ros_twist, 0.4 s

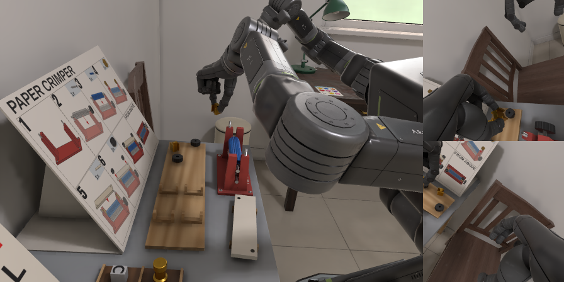R 431 -332 188, 0 0 -100, 100 1 0, 58, tips 15 10 124, 23 83 125, 7 83 125, -10 40 66, -22 39 59. L 502 -132 152, 5 -13 -99, -59 80 -14, 6, tips 15 -31 124, 16 -60 125, 6 -45 63, -10 -42 56, -22 -42 51. Base. Camera 522 617 423, -2 -89 -45, -100 -1 7

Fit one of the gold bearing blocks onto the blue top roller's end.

right_twist: {linear: {x: 0.000, y: 0.000, z: 0.000}, angular: {x: 0.00, y: 0.00, z: 0.00}}
right_gripper: {position: 0.058}
right_thumb: {thumb_x: 0.000, thumb_y: 0.000, thumb_z: 0.000}
right_index: {index_x: 0.000, index_y: 0.000, index_z: 0.000}
right_middle: {middle_x: 0.000, middle_y: 0.000, middle_z: 0.000}
right_ring: {ring_x: 0.000, ring_y: 0.000, ring_z: 0.000}
right_little: {little_x: 0.000, little_y: 0.000, little_z: 0.000}
left_twist: {linear: {x: -0.059, y: 0.024, z: 0.002}, angular: {x: -0.07, y: -0.06, z: -0.70}}
left_gripper: {position: 0.000}
left_thumb: {thumb_x: 0.003, thumb_y: -0.002, thumb_z: 0.000}
left_index: {index_x: 0.000, index_y: 0.000, index_z: 0.000}
left_middle: {middle_x: 0.000, middle_y: 0.000, middle_z: 0.000}
left_ring: {ring_x: 0.000, ring_y: 0.000, ring_z: 0.000}
left_little: {little_x: 0.000, little_y: 0.000, little_z: 0.000}
cmd_vel: {linear: {x: 0.000, y: 0.000}, angular: {z: 0.000}}
